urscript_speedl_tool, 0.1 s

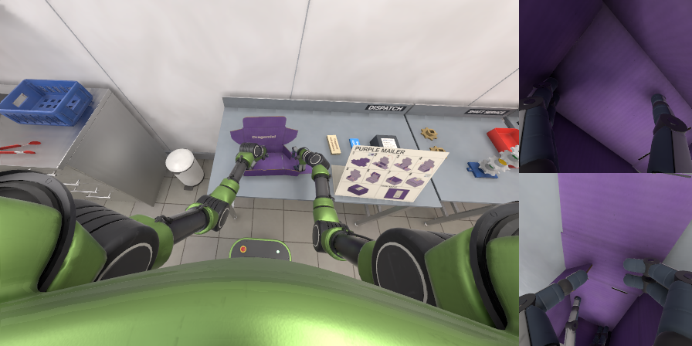R 205 886 512, -22 94 25, 29 30 -91, 45, tips 0 -32 129, 12 30 131, -12 30 131. L -10 899 514, -8 99 7, 76 1 65, 126, tips 0 77 145, 12 -74 146, -12 -75 147. Base. Camera 916, 0 90 44, 100 0 0

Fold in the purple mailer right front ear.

speedl(in_tool([0.000, 0.000, 0.000, 0.00, 0.00, 0.00]), a=5) # right
rq_move(164) # right
set_thumb([0.000, 0.000, 0.000]) # right
set_index([0.000, 0.000, 0.000]) # right
set_middle([0.000, 0.000, 0.000]) # right
speedl(in_tool([0.015, 0.016, 0.008, 0.00, 0.00, 0.00]), a=5) # left
rq_move(14) # left
set_thumb([0.000, 0.000, 0.000]) # left
set_index([0.000, 0.000, 0.000]) # left
set_middle([0.000, 0.000, 0.000]) # left
set_base([0.000, 0.000, 0.00])
